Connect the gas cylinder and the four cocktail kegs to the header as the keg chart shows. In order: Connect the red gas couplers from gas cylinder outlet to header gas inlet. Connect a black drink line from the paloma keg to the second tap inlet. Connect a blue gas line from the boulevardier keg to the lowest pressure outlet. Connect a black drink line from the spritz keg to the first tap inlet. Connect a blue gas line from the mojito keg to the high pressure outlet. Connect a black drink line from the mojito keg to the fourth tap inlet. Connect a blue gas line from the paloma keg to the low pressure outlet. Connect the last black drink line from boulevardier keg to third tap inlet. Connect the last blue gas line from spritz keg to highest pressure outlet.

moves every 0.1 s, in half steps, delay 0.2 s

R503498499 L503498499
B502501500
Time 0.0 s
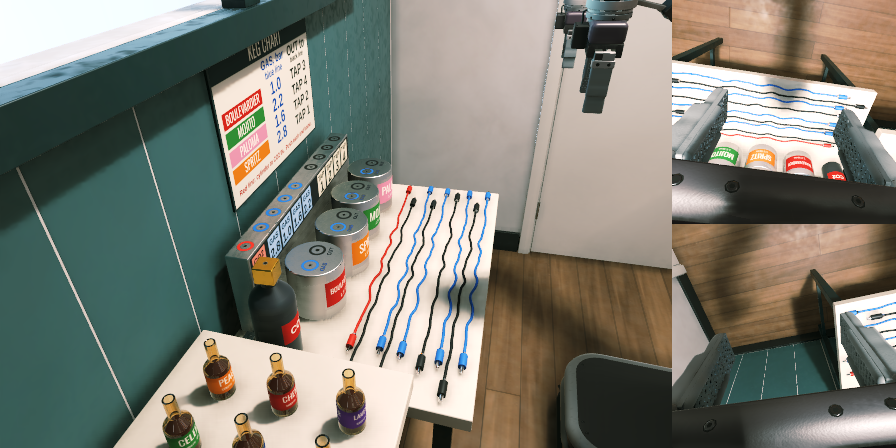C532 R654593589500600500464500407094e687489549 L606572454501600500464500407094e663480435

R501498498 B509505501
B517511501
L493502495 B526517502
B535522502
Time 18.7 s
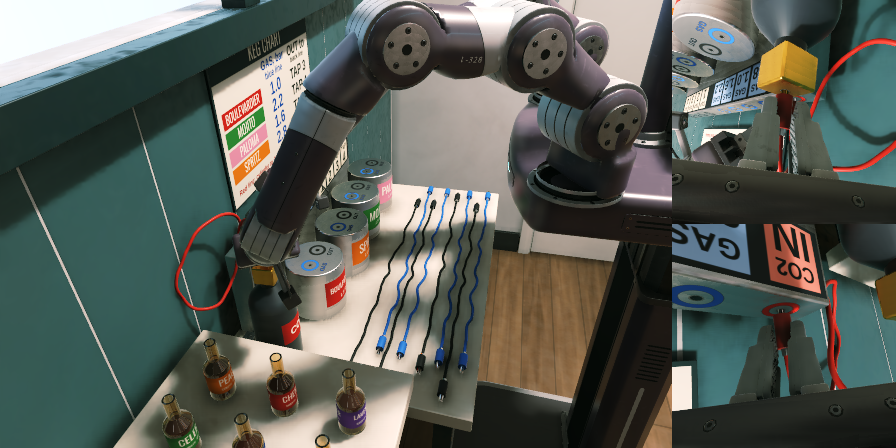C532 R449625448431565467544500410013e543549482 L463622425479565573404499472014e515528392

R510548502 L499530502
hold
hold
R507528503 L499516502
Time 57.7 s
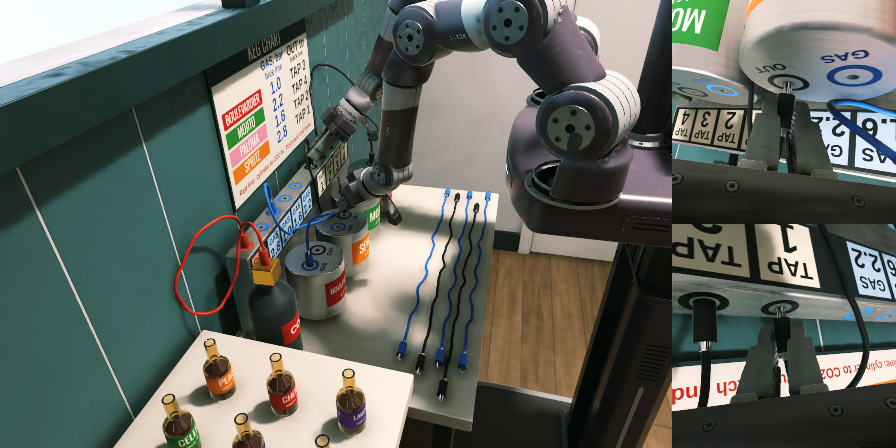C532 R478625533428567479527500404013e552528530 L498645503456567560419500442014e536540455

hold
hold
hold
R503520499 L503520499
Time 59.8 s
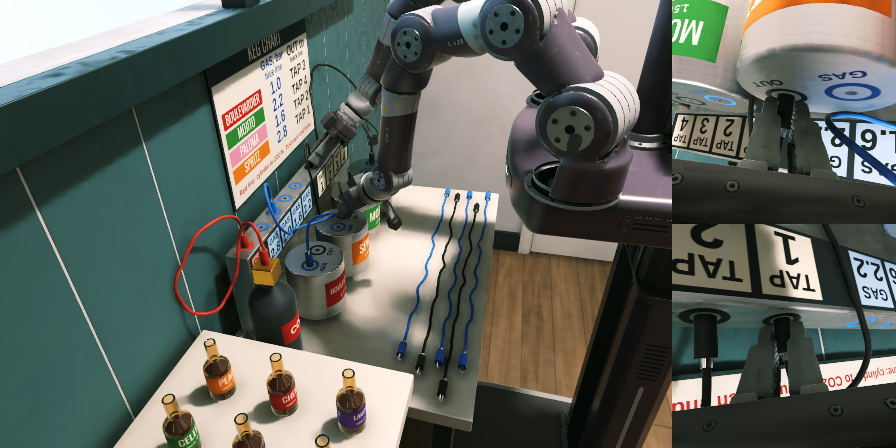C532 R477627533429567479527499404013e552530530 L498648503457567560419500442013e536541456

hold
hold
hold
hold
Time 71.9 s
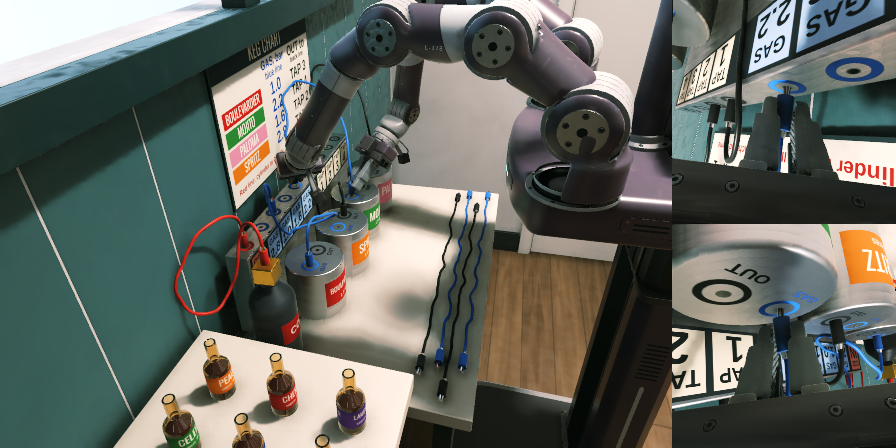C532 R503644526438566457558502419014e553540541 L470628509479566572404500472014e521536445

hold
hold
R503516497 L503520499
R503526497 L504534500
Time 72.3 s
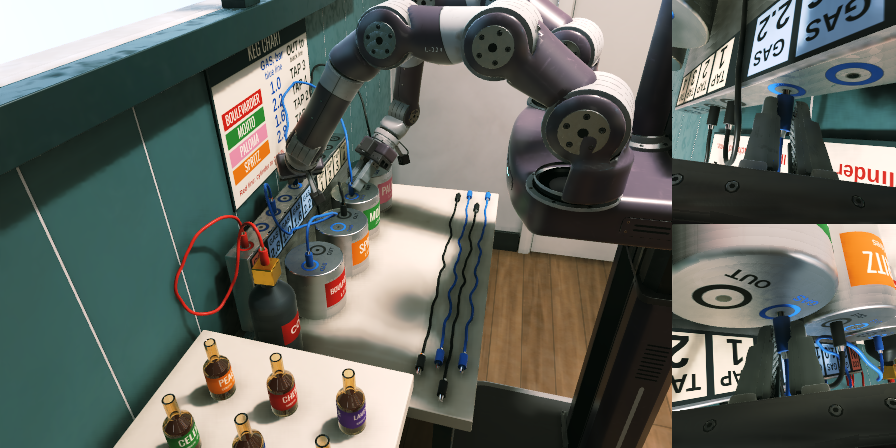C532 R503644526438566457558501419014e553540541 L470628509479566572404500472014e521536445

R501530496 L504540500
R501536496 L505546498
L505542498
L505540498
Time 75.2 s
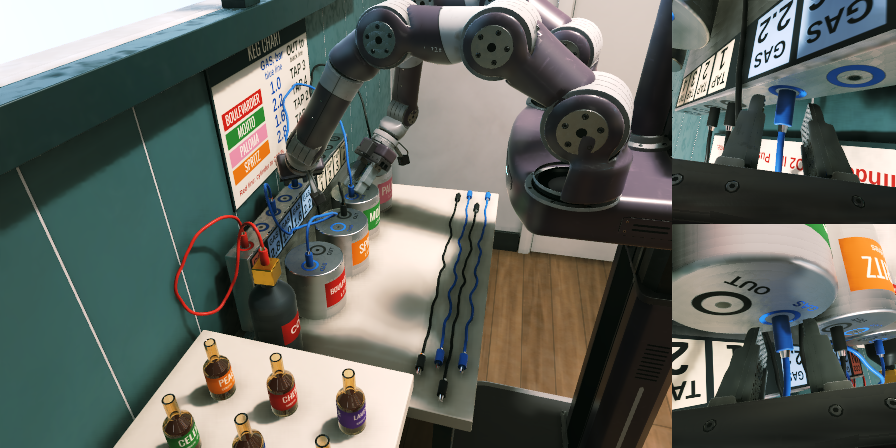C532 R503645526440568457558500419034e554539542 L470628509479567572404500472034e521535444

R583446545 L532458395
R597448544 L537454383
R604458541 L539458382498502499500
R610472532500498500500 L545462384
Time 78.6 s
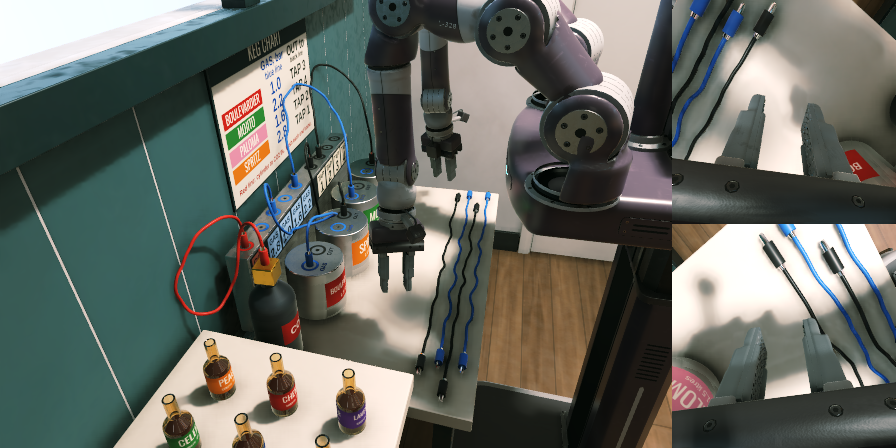C532 R570656552522595521575497433034e555534539 L524654429497594467400496498034e527532450

R529540513546466475500 L532554467451544505500
R523544507535472481500 L526552476464534505500
R518546498 L523548485
R513534494 L516534491497504501500
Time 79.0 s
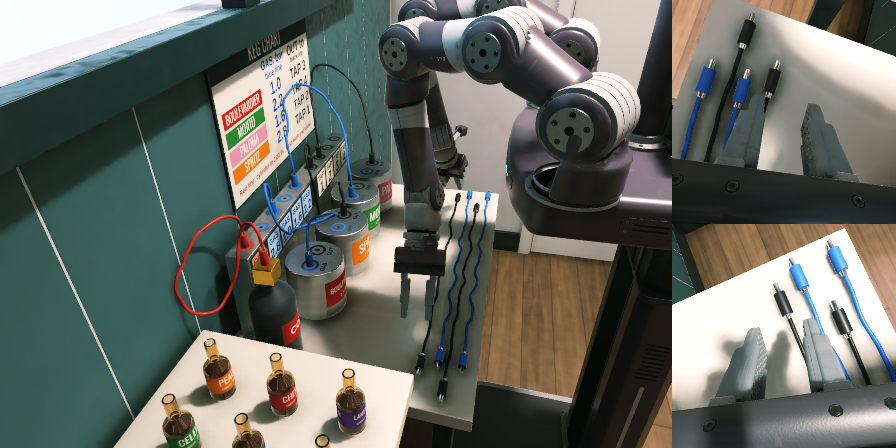C532 R576665556531578555587500451034e544555529 L531665421482577438404500528034e536555468

R506516496502498501500 L508516497
hold
R501498498
hold
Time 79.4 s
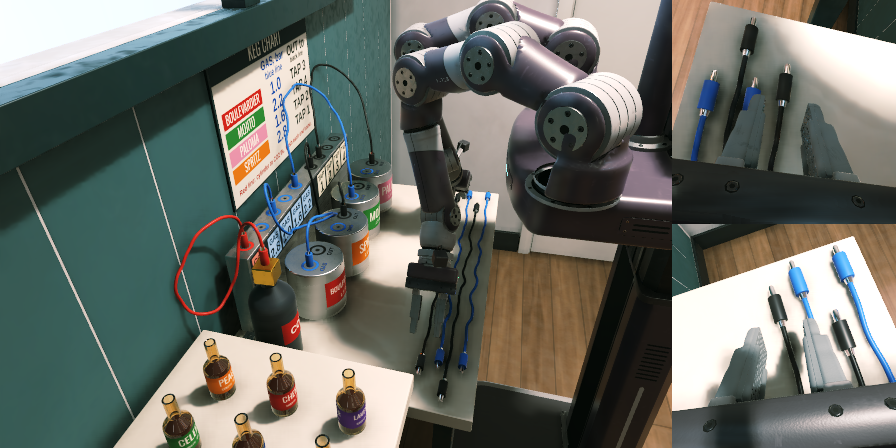C532 R578671556531574560589500454034e544562527 L534671420479574436405500532034e537561469

hold
hold
R498498499 L500500500
hold
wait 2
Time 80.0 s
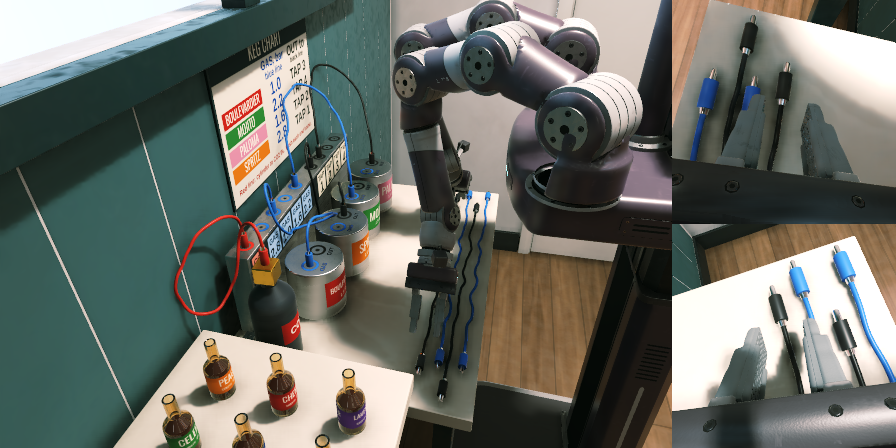C532 R577671556531574560589500454034e544561527 L534671420479574436405500532034e537560469

R511508515500502500497 L496510481500500500494
R520518531 L493520463e470526478
R523524541500504500500 L490524453
R519524540 L488524459
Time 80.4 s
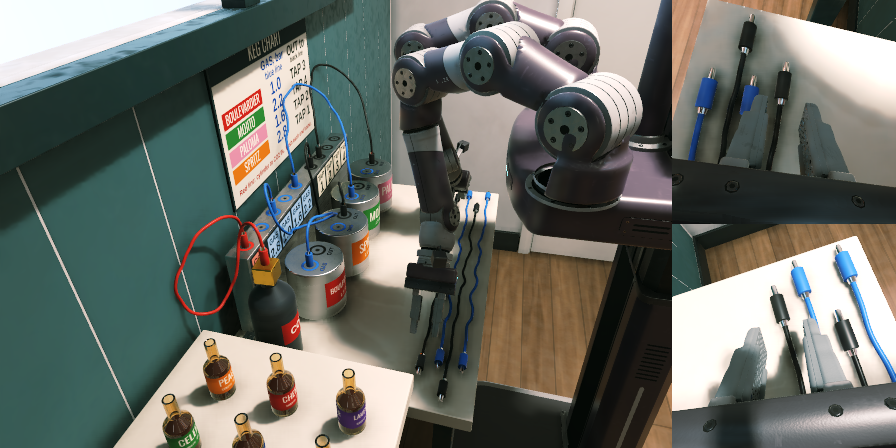C532 R578672558531574559589500454031e546563532 L533673418479574436405500531028e535563467

R511520526 L493522474
R506520507 L498522489
R501516498 L501518496
R501512496 L501512498
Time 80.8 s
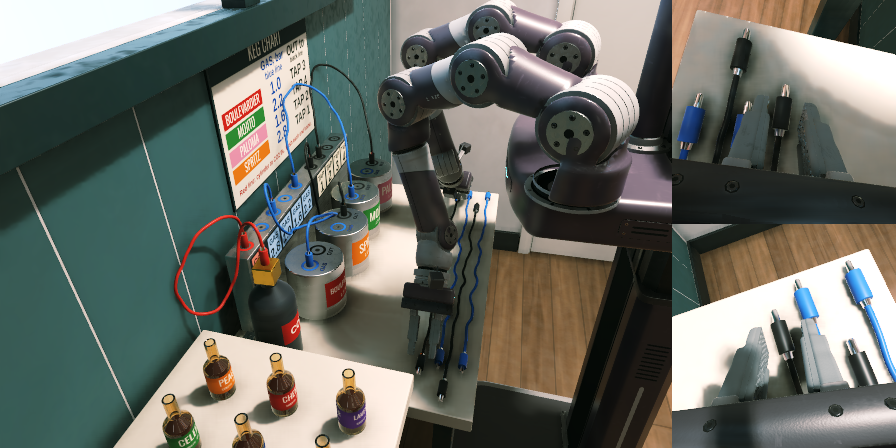C532 R581677565532574559588500452031e550568539 L531678412479574436405500531028e530569462

hold
R501500498
hold
hold
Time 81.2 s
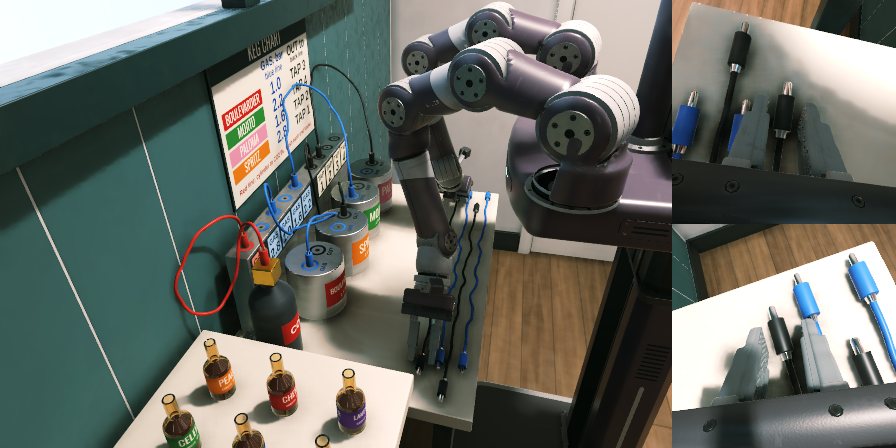C532 R581679565532574559588500452031e550570538 L531680411479574436405500532028e530570462

R501500498500500500469 L501502498502500501472
R501502498
hold
hold
hold
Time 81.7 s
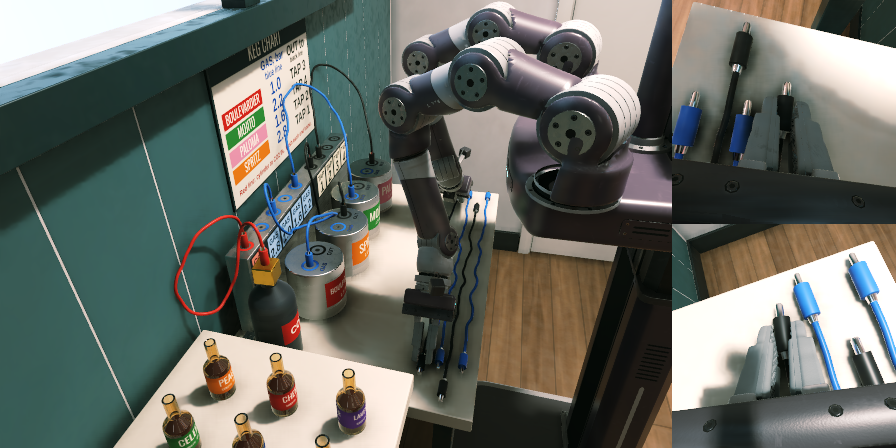C532 R581679565532574559588500452014e550570538 L531680411479574437405500531014e530570462

hold
R497484497 L498482506
R492464493497504503500 L495460513502494501500
R480436490494518510500 L497434531512474502500
R472418489488532519500 L501418554522456504500
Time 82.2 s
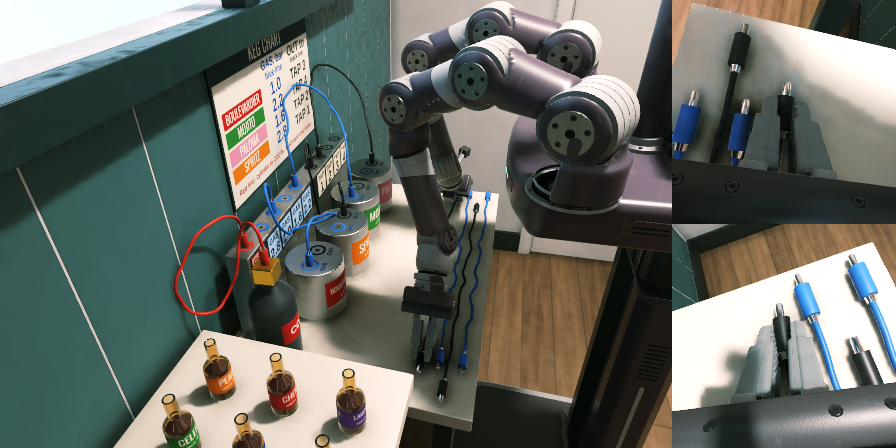C532 R580676564532575558588500452014e549566538 L531676413480575437405500530014e530566462

R459416495485540528500 L503420581533450504500
R452424501485542533500 L505432603538454502500
R443430508487540538500 L507446621544458502500
R438436510487538540500 L508458630548462504500
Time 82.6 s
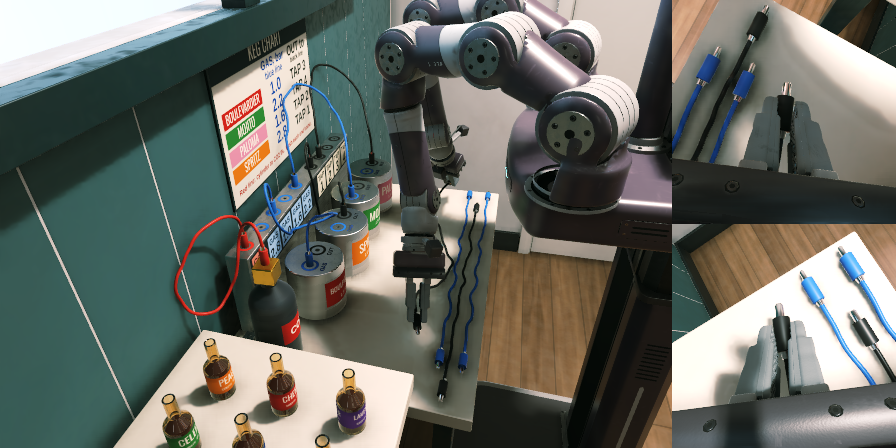C532 R572660563530585543572509431014e552543540 L531661428495586449400493499014e530542461

R435440513486536542500 L506464633550464504500
R431442516488534542500 L506464633552468505500
R427442517487534544500 L506462633553472508500
R426440519486532546500 L504460634552474509500
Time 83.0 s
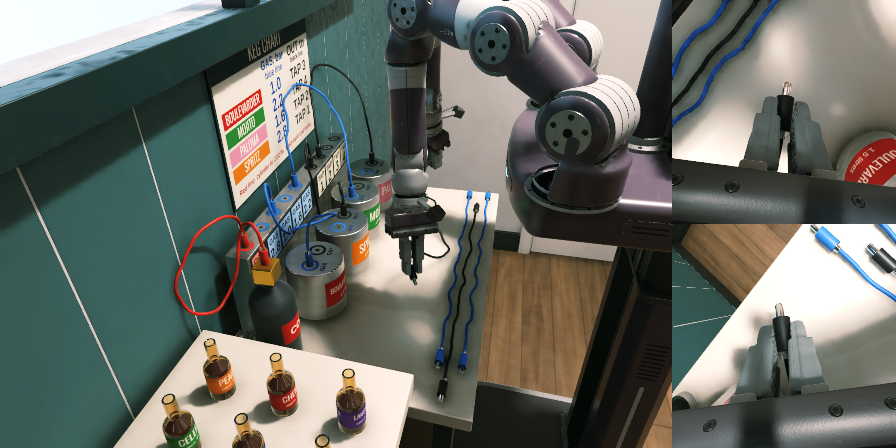C532 R559648566513595529548520414014e561525542 L532653455500598480404495472014e536527462

R424438518486528548500 L504460634550478511500
R424436520486526548500 L504458634549482512500
R422434519485524550500 L502456632549484517500
R421434521486522548500 L498458626546484520500
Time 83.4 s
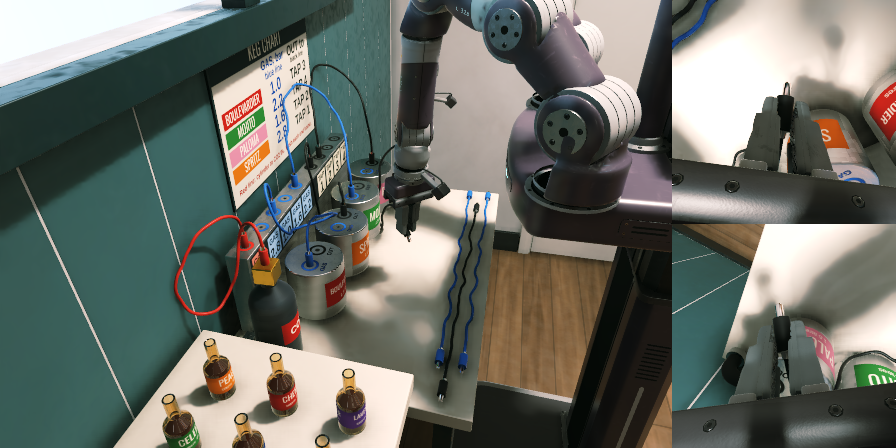C532 R543636569487597519522521405014e569515542 L532645483493599513410499456014e546521461

R430446516488516542500 L497466606538488517500
R439460513491512535500 L493474585531490514500
R444466512493508529500 L487482572525490514500
R440468511492508531500 L480484574524486516500
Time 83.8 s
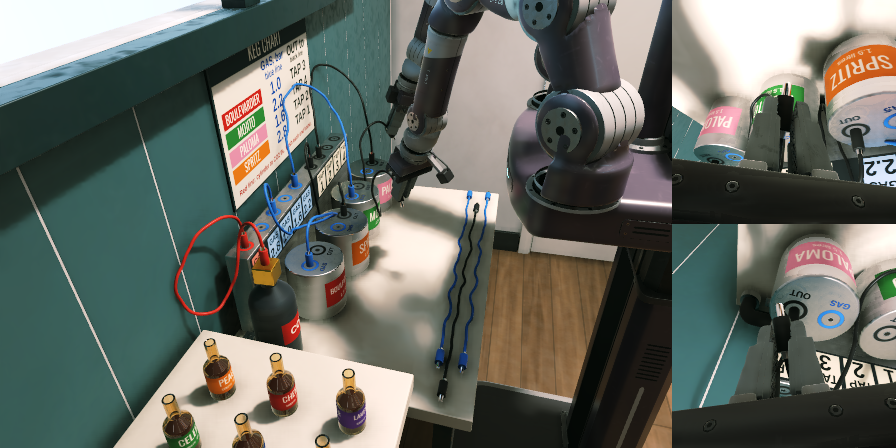C532 R529625573461591514503516401014e574512542 L531639506479591537415502448014e556522460

R418466511489508541500 L461486590530480522500
R399466512484508547500 L441490604534474528500
R386476512484504547500 L422500603532472529500
R389486509487502540500 L418508589525476525500
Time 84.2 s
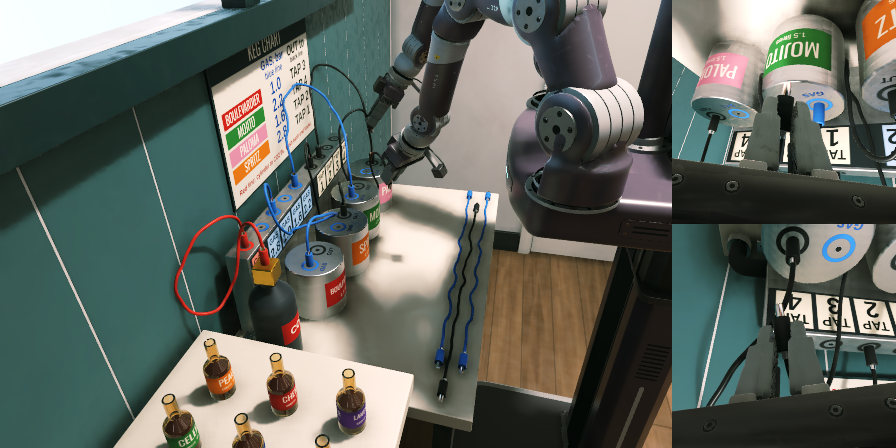C532 R512619575439579509494507400014e573515544 L523637524461578549423501437014e558529467

R417496504493502523500 L435510563514486514500
R449498499 L460506536
R478498496 L483500515
L497496501502500501500
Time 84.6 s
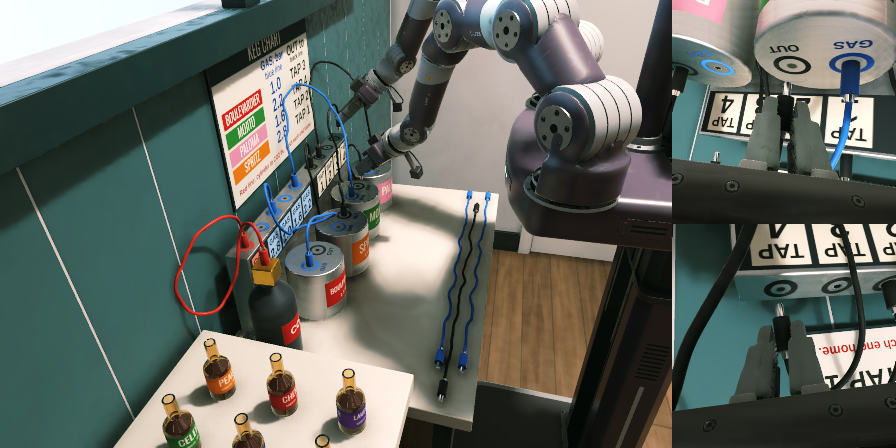C532 R494618577426567505492500400014e567523546 L509639538447568551430500428014e555541474

hold
hold
hold
hold
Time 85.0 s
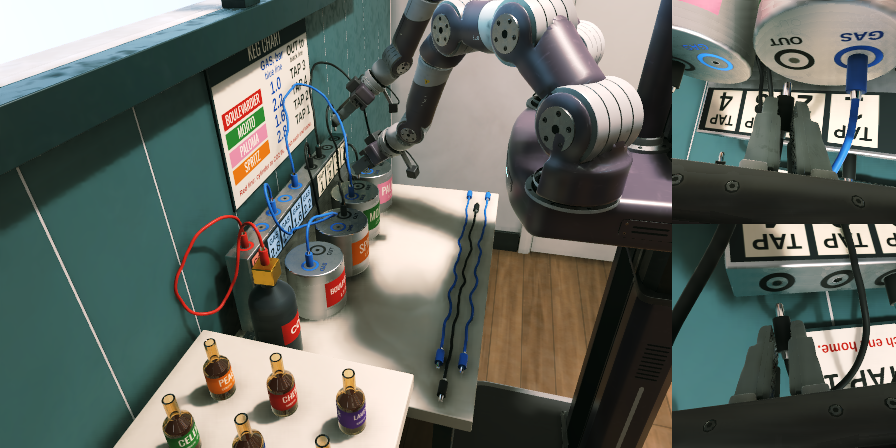C532 R494618577426567506492500400014e566523546 L509639539447567552430500428013e555541474

L499498497
hold
R501498496
hold
hold
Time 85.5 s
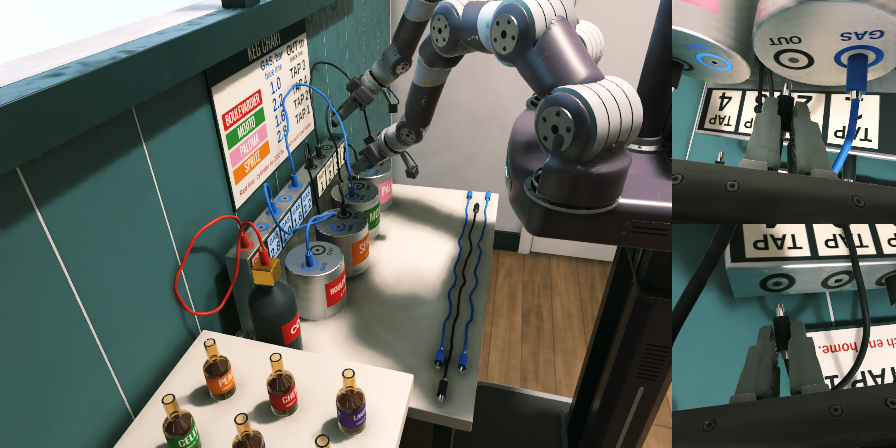C532 R493618577426567506492500400014e566523546 L508639539447567552430500428013e554542474

R500506496 L500508496
R498516495 L500518494
R497520497 L500522494
R497518497 L500520496
R501516496 L501518496
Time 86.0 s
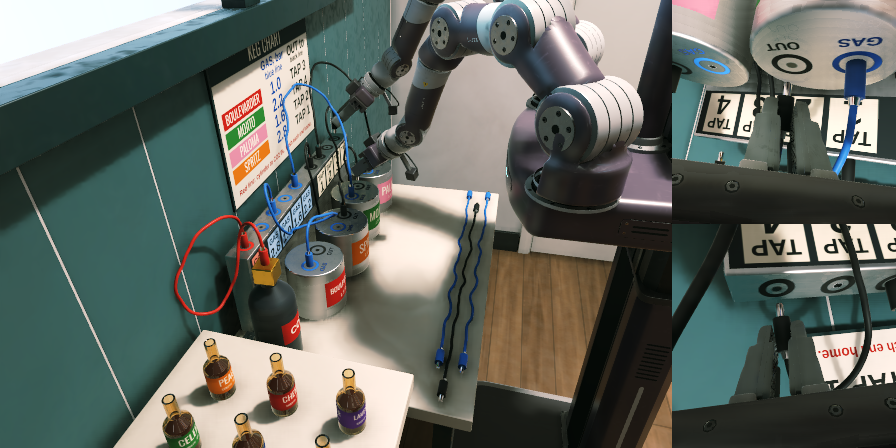C532 R493621577426567505492500400014e565526546 L508642539447567552430500428013e554544475

R501516496 L501516496
R501514498 L501516496
R501514496 L501516496
R501512496 L501514498
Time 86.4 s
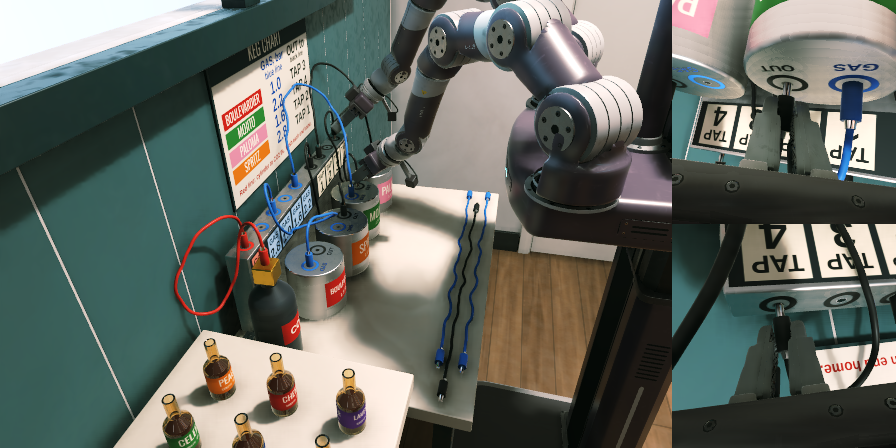C532 R493624577426567506492500400014e564529547 L508646538447567552430500428014e554547475

hold
R501508496
hold
R501506496 L501510498
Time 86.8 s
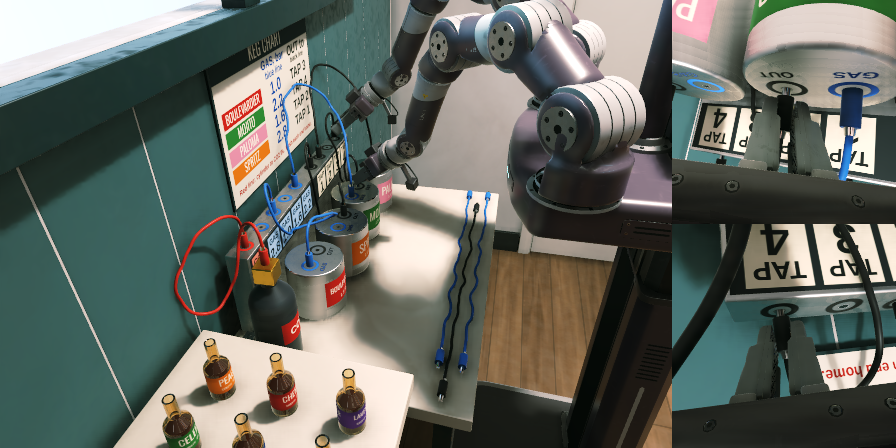C532 R493625577425566506492500400014e564530548 L508646538446566552430500428014e554549475

R501516496 L501522496
R504530495 L501534496
R504538495 L501542496
R502544494 L502550494
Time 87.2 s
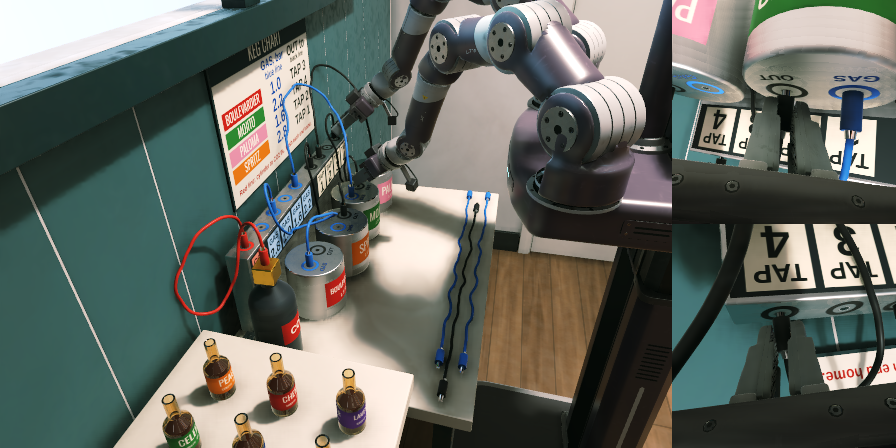C532 R493626577424565506492501400014e564531548 L508647539445565553430500428014e554550476

R502544494 L502550494
hold
hold
R502520494 L500524494
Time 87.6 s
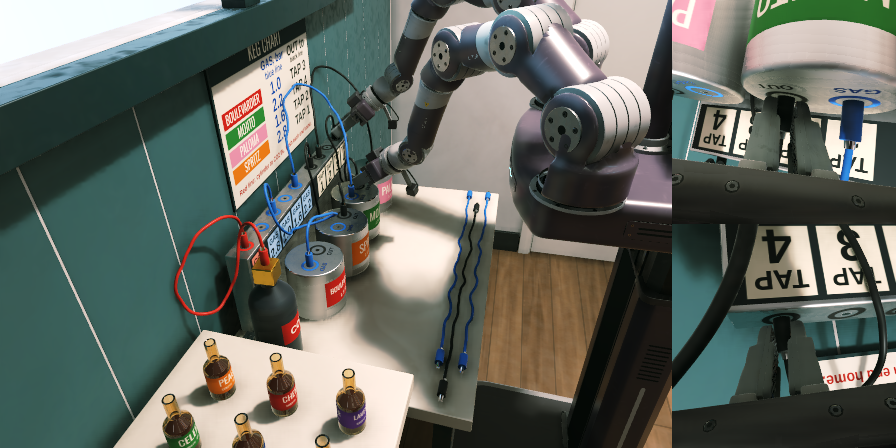C532 R493627577423564507492502400013e563533549 L508649539444562554431500428014e554553476

R502506494 L500508494
R502496494 L502500494
R502490494 L502496494
L502494494
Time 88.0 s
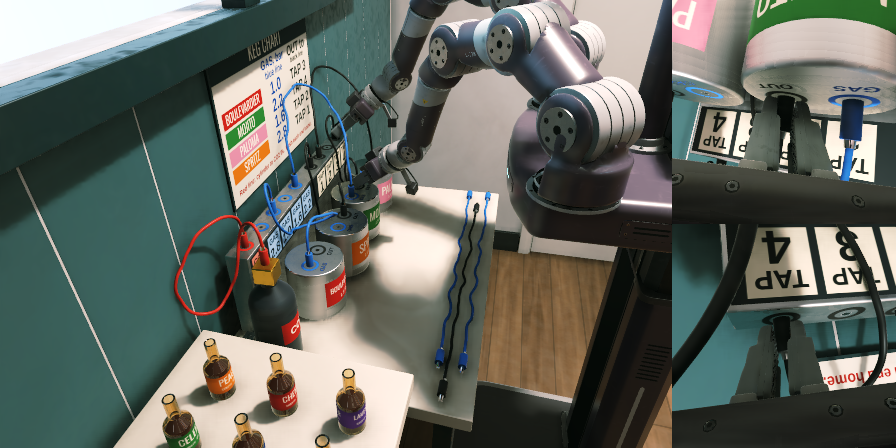C532 R493627577426567506492500400013e564531548 L508648539446566552430500428014e554550476

hold
hold
R504494495
hold
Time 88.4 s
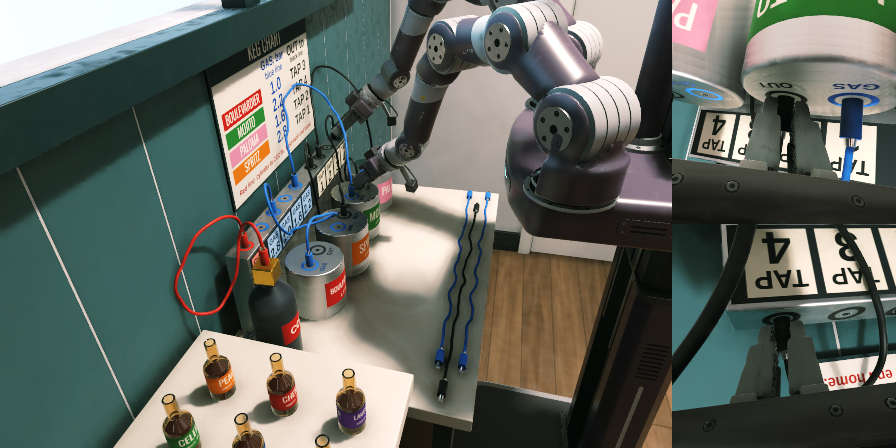C532 R493627577427568506492500400013e564530547 L508648538447567552430500428013e554549475

hold
R504494495500500500500
R502494494500500500521 L502494494502500501521
hold
R504498495
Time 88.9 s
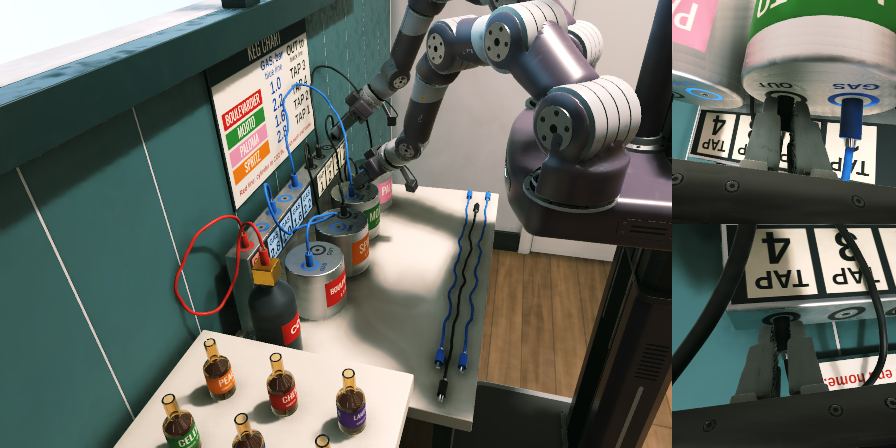C532 R493627577427568506492500400016e564530547 L508648538447567552430500428013e554549475

L501500498
R507494498 L504498495
R519472496499500502500 L518486481
R539446487 L538470463
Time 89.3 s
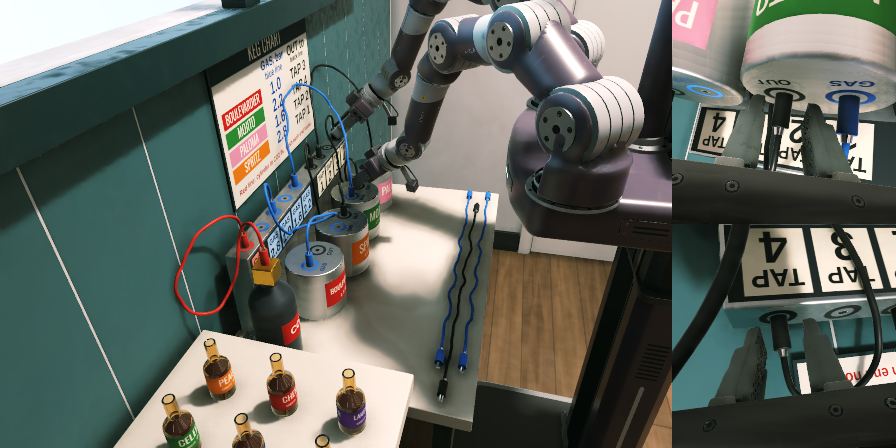C532 R493627577426567506492500400034e564530547 L508648538447567552430501428034e554549475

R565422471 L558452443
R582412459 L573444428496504499500
R587410448 L580444422485520494500
R585414441501498498500 L577452416476534489500
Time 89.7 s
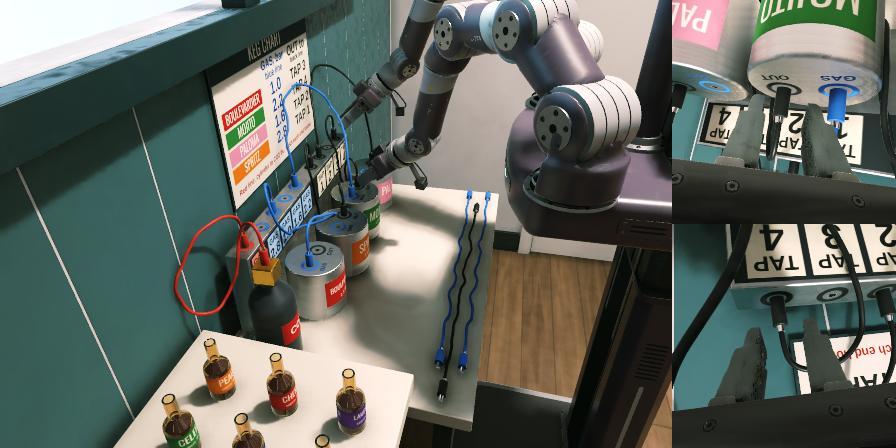C532 R502615574426567506492500400034e573515543 L517641530447567552430501429034e559536471

R584418438505496493500 L569466405472540485500
R590430440511494483500 L557486391469538481500
R603452444519494469500 L543508379464532482500
R615488452523492457500 L528526373460526480500
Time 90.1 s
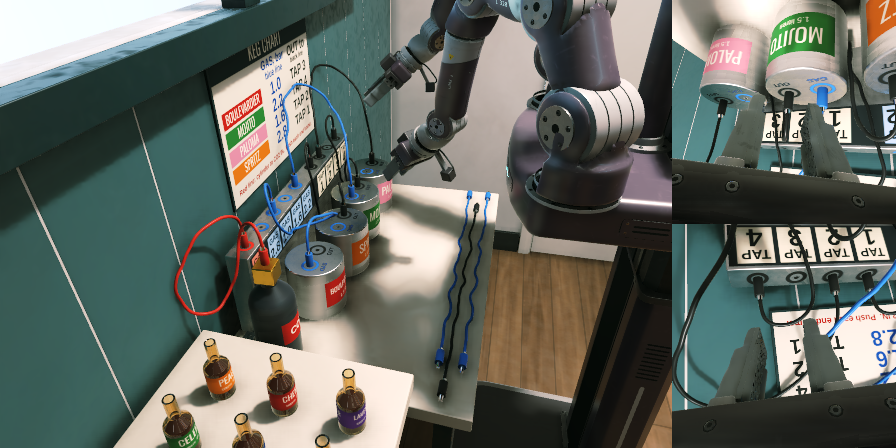C532 R521598563428569507493503400034e588497529 L532632512465579551415497447034e561520459

R616540468519490445500 L515540373458522482500
R605582485513490439500 L504548375454520480500
R593604498510488435500 L499552375452518481500
R585610503508484435500 L498552373449520482500
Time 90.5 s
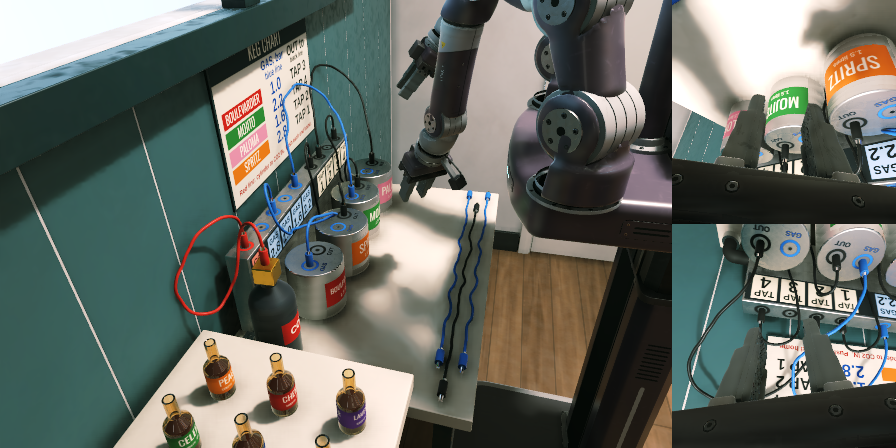C532 R543599554451586515502518402034e594491521 L538638487485593532407497465034e554517453

R580606503510480435500 L501548371449520482500
R580602503512478436500 L501546370446522483500
R581598501513474439500 L502544374446524485500
R578596503512470440500 L501540380445526487500
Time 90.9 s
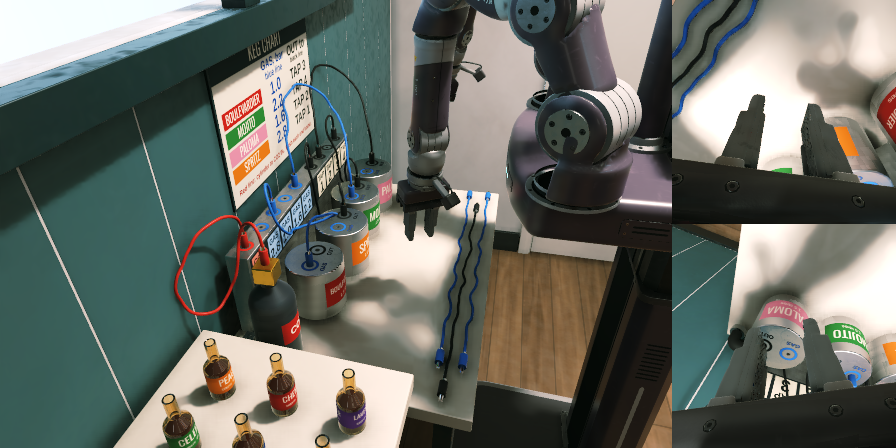C532 R560621556491598518522519404034e579501532 L538648461500600500402500479034e542522454

R576594504514466443500e413608535 L504540390447530488500
R569594505514462447500e411622525 L505540403448532491500
R560596506515458450500 L508542417450536491500
R549598506515454455500 L512542436455540493500
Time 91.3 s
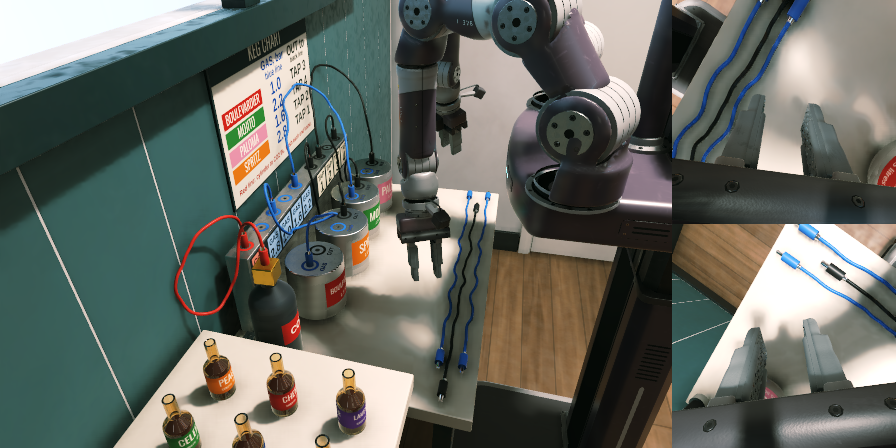C532 R576641557526592528549513414034e562522539 L539657438506593463400506498034e538536457

R539600504518450460500 L515540450461546496500
R528594500516454470500 L517538466468542498500
R516576498510472485500 L521538478481526499500
R508552497504488495500 L520532488
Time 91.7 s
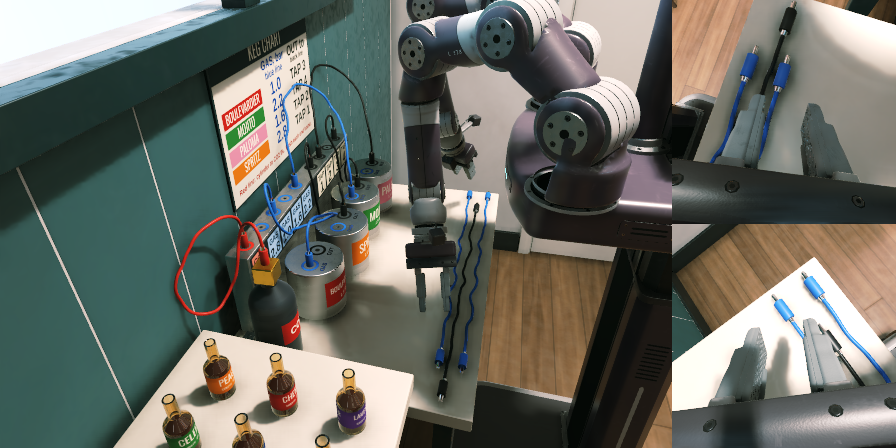C532 R585661559540578549576501435034e549552537 L541665426495577437404514524034e543553466

R504526495 L511518494
hold
hold
hold
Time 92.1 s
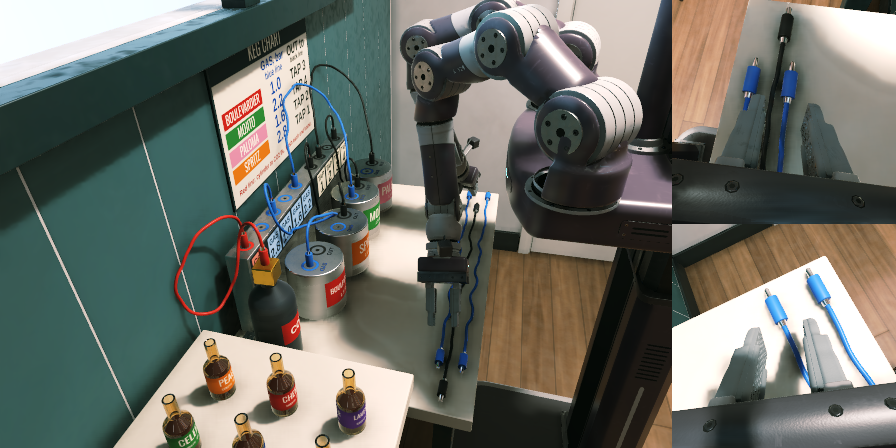C532 R586671559539575554582500442034e548562536 L544671424491573433406516530034e546559468

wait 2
R500498500 L503500499
hold
R502496501
hold
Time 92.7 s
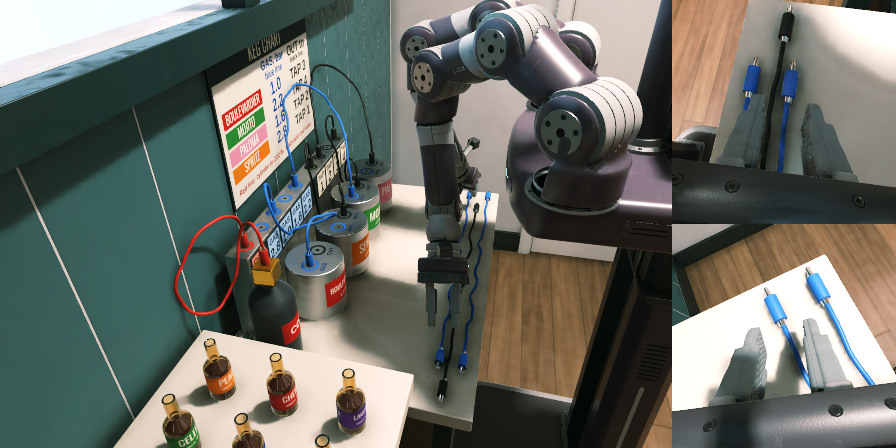C532 R586671559539575554582500442034e548561536 L544671424491574433406516530034e546559468

R501498498
R501500498500500500497 L501498496500502500491
R511508511 L498506482
R523516524 L492518465
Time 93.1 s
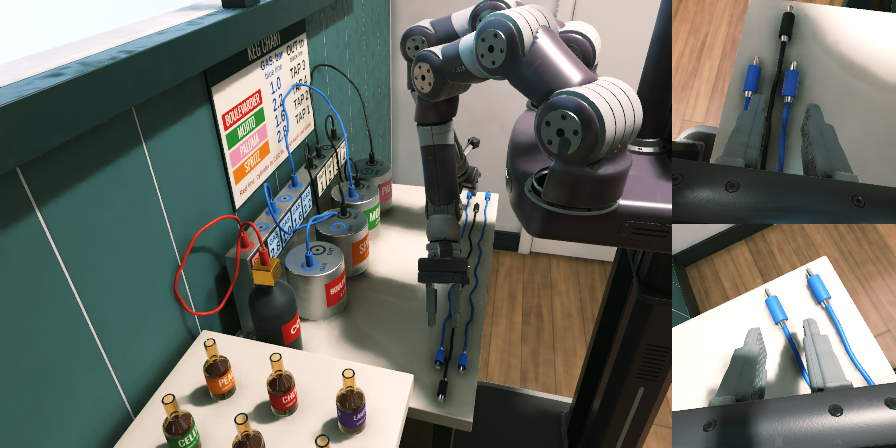C532 R586671559539575554582500442033e549561536 L544671424491574433406516531026e546559468

R527522534 L486524454
R522524538 L483524455499502502500
R511524528503498499500 L490524466
R505522510 L498522484
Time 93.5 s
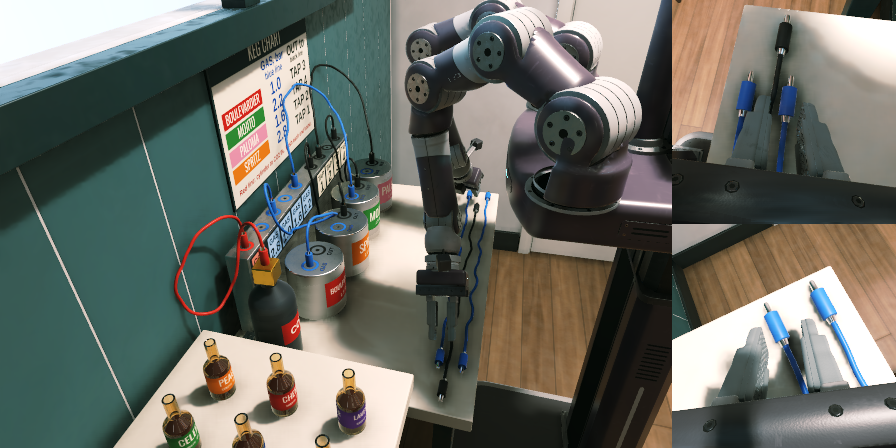C532 R590675566539575554582500442031e555566545 L541675416490573433406516531025e541564463

R501516498 L500518496
R501512496 L501514498
L500508500
hold
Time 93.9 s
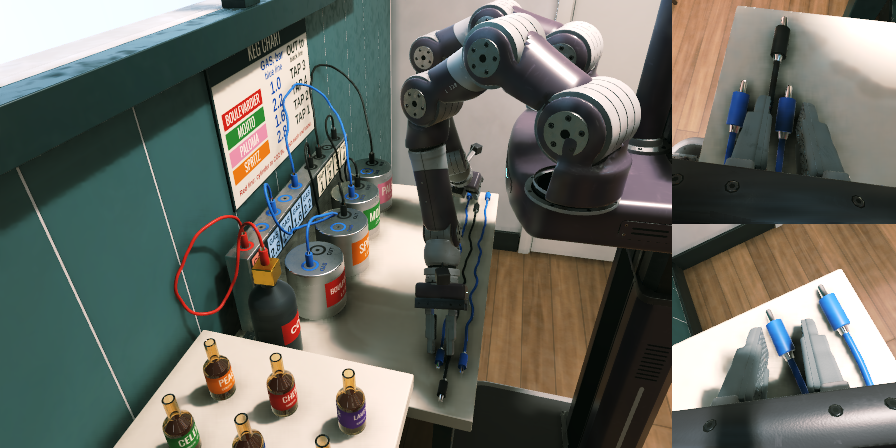C532 R591679568539574555582500443031e556570546 L541679414490573432406516531025e540568462

hold
R501500498500500500469 L500500500502500501475
hold
hold
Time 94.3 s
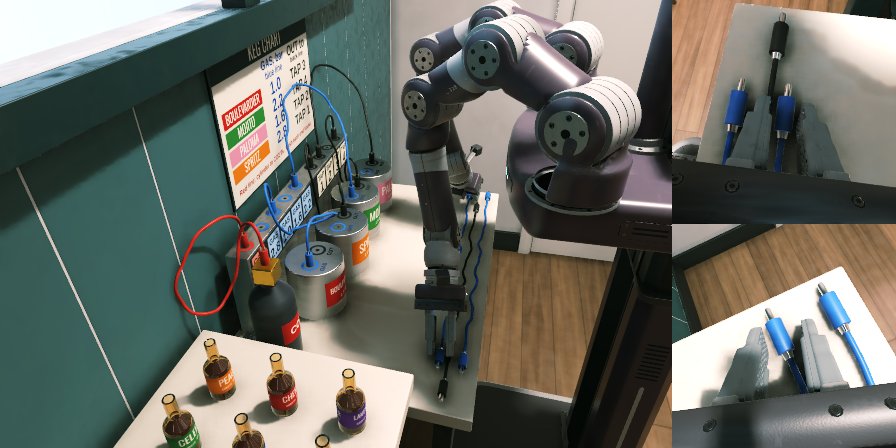C532 R591679568538574555582500443027e555570546 L541679414489573432406516532015e540568462

hold
hold
hold
R497484497 L496484505502498501500
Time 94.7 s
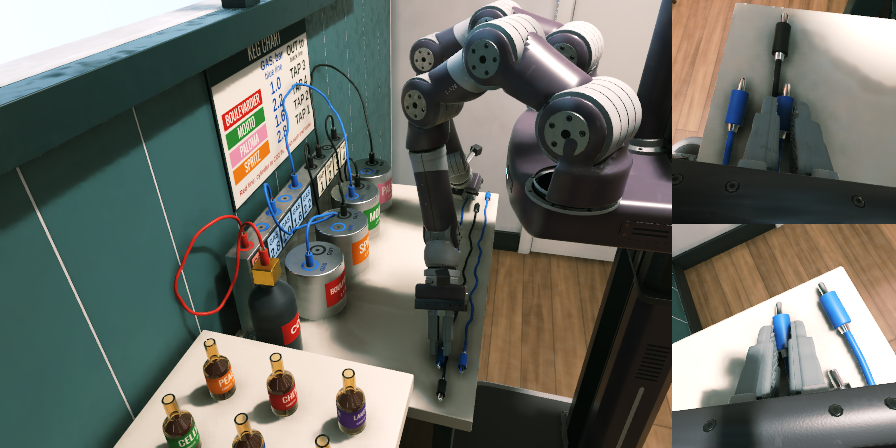C532 R591679568539574555582500443014e555570545 L541679414490573433406516532015e540568462

R490468494497504503500 L491464512504494501500
R480448490490516509500 L483440521516478504500
R473440485481530516500 L478426530529464507500
R463438484475538525500 L468422537537456510500
